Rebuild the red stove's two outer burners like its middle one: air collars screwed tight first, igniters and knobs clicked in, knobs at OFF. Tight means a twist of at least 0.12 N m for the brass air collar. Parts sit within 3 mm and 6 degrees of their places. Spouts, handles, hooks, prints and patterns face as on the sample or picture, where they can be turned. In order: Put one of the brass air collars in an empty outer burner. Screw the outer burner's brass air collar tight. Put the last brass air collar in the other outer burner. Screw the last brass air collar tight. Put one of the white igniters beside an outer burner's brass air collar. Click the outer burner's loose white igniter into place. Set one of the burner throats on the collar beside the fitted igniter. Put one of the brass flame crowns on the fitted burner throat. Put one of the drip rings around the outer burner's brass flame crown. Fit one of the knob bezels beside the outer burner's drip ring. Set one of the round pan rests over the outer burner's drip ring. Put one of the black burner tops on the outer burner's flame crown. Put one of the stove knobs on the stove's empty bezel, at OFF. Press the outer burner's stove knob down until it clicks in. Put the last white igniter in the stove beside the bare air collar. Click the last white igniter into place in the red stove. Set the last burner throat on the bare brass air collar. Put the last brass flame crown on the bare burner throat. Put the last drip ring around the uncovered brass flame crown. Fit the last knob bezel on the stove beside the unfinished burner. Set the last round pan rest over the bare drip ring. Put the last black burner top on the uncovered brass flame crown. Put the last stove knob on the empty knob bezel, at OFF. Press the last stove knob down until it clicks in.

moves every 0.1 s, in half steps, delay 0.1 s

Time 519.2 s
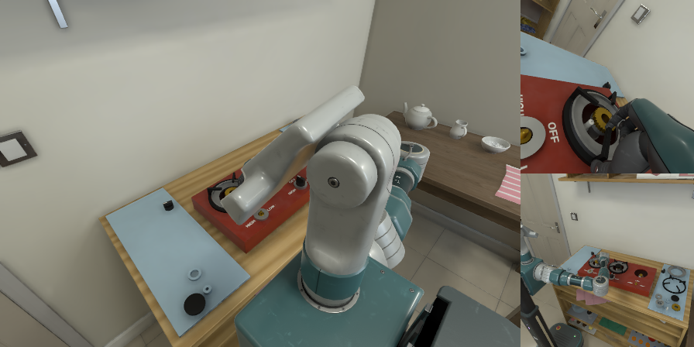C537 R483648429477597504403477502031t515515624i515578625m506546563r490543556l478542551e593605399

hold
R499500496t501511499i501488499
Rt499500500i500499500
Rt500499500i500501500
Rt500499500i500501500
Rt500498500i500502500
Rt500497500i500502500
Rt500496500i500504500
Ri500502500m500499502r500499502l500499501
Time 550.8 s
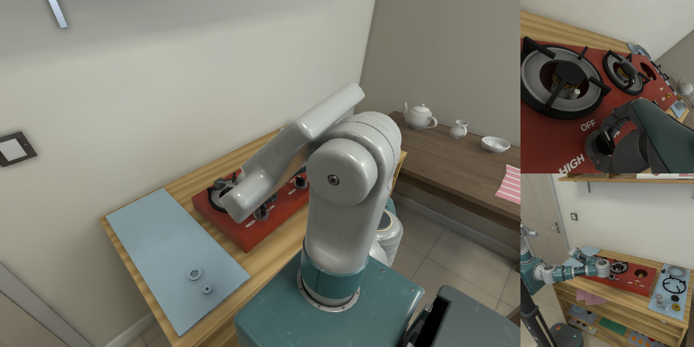C537 R492650404500600499519501598029t515524625i524567626m507569625r490542556l478542551e561600414

Rt500498500i500502500m500502500
Rt501497500i500503500m500503500
Rt500495500i500506500m500505500r500500503l500499501
Rt500497500m500503500r500499504l501498505
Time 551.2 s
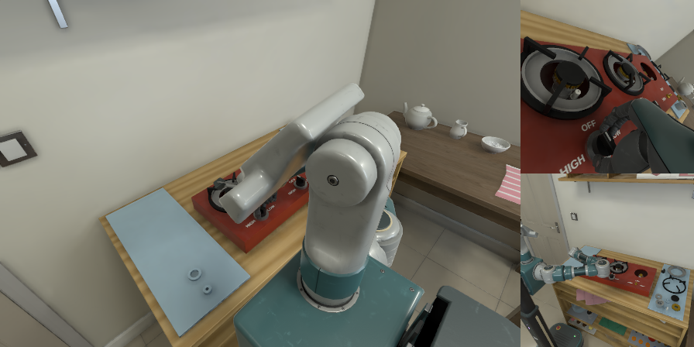C537 R492650404500600499519501598034t515521624i524570626m507572625r490542556l478542551e561600414

Rr500497504l500499504
Rr500499506
R500494497502500499500l500500502
R499488496
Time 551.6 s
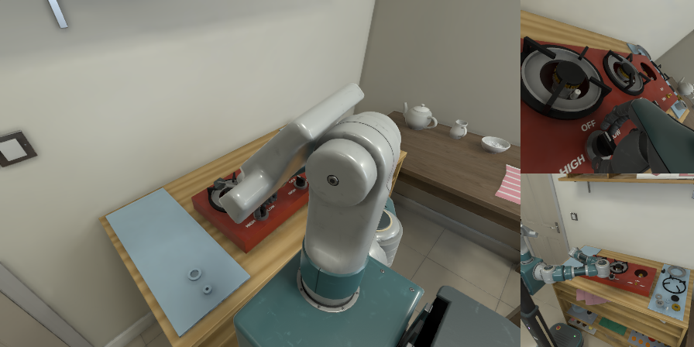C537 R492650404500600499519501598040t515519624i524574626m507574625r490540563l478540556e561600414

R499484496r500500502e500482500
R500482497l500500502e502476499
R500484497502500499500
Rr500500501
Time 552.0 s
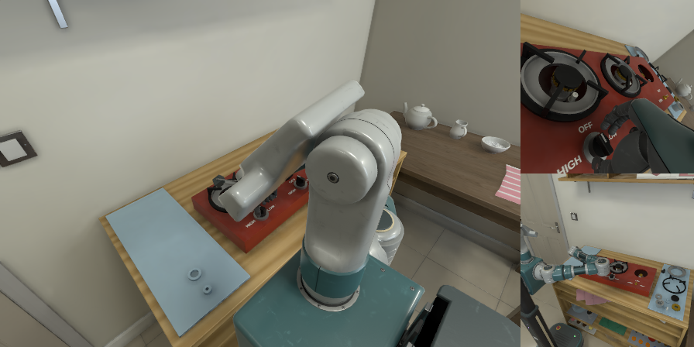C537 R492646404501600500519500598040t515519624i524574626m507574625r490540565l478540558e560597414

Rl501500501
hold
hold
R500498497500494500500l500499501
R500498497500486500500
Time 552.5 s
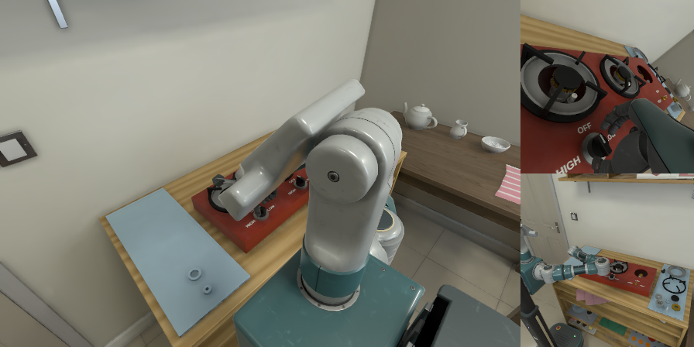C537 R492646404501600500519499598040t515519624i524574626m507574625r490540566l479540559e560596414

R500500497500476500500e529478492
R500500497500464500500
R500498497500452500500
R500498497498440501500
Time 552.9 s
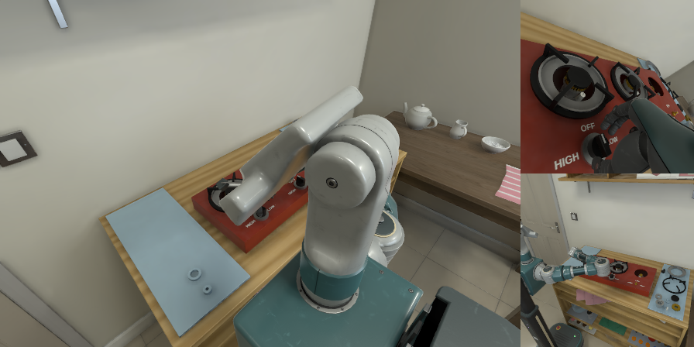C537 R492646404501600500497500600040t515519624i524574626m507574625r490540566l478539560e565594413

R500498497498430501500
R500498497500422500500
R500498497500416500500
R500500497498412501500
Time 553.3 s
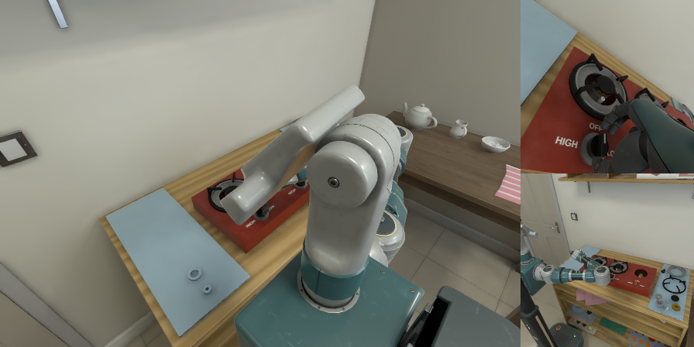C537 R492646404502600500445501584040t515519624i524574626m507574625r490540566l478539560e582596406

R500500497498412501500
R499500498498414501500
R499498498498416501500
R499498498498416501500
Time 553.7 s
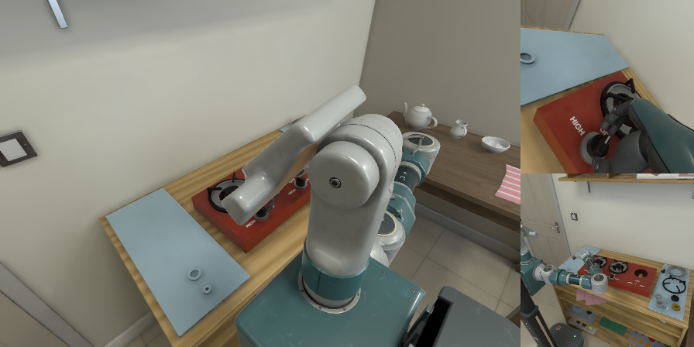C537 R492646404502600501406502533040t515519624i524574626m507574625r490540566l478539560e596597398

R499498498498416501500
R499500498498418501500
R500500497498422501500e471494521
R499498496500430500500
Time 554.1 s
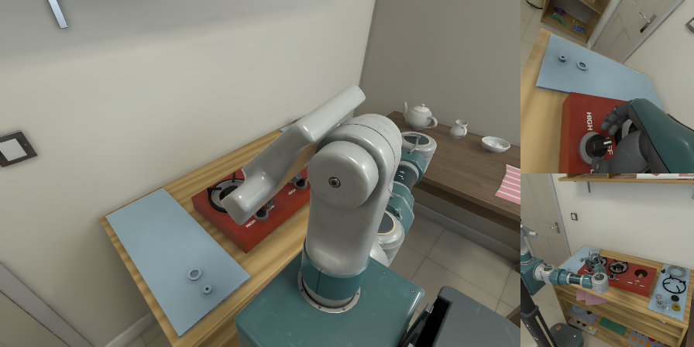C537 R492646404501600500404501472040t515519624i524574626m507574625r490540566l478539560e594597399

R499498496500440500500
R500500497500450500500
R500498497500464500500
R502500496500476500500
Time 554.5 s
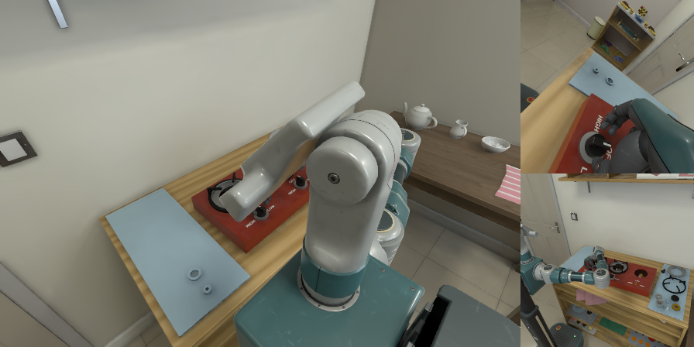C537 R492646404501600500424501435040t515519624i524574626m507574625r490540566l478539560e587597404

R502500496500486500500
hold
hold
R500500497500498500500t500503500i500496500m500497500
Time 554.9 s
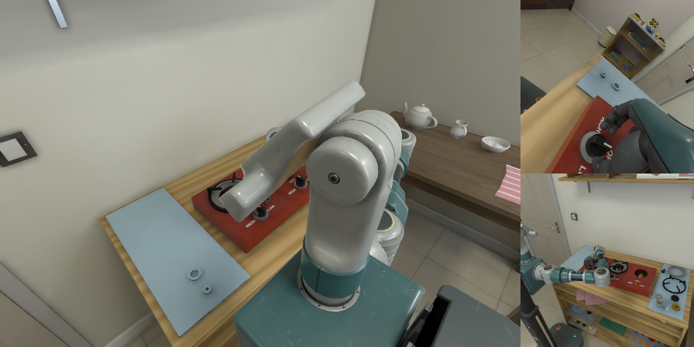C537 R492646404501600500430501429040t515519624i524574626m507574625r490540566l478539560e584597405

R500500497500496500500t500505500i500493500m500495500
R500498497501492502500t500505500m500495500
R502498496501488502500t500505500i499494500m500495500
R503498498500490500500t500504500m500496500
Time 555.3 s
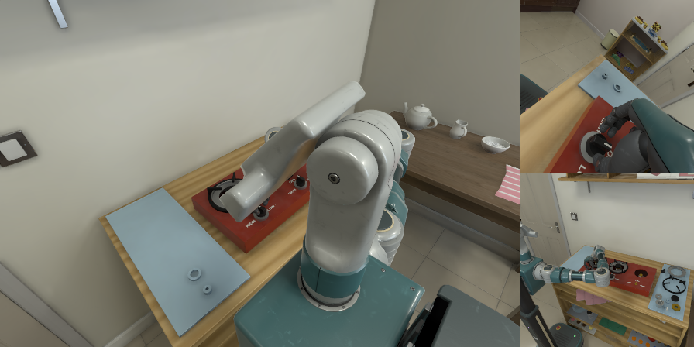C537 R492646404500600501433500426030t515524624i524568626m507569625r490540566l478539560e584597405

R503500498500494500500t500501500m500499500
R500500497t500507499i500496499m499496499r500500499l501500499
Rt500502500i500500499m500499500r500501500l501500500
Rt500505499i500498499m500497499r500500499l500500499
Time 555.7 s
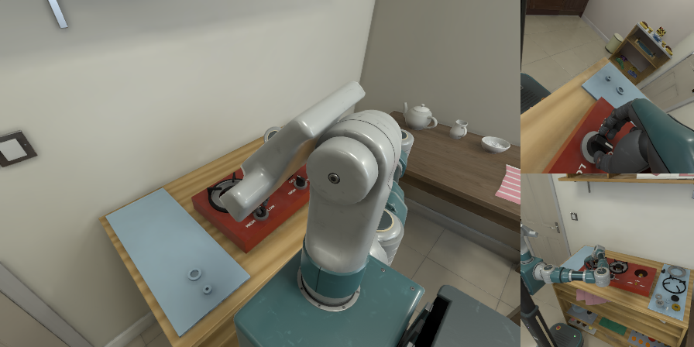C537 R492646404500600500436500423021t515529624i523564625m506565625r490540566l479539559e583597406

R500498497t500499500i500502500m500501500r500500501l500500501
Rt500501500i500499500m500498500
Rt500503501i500497501m500497501
hold
Rt500504500i500496500m500495500r500500499l500500499
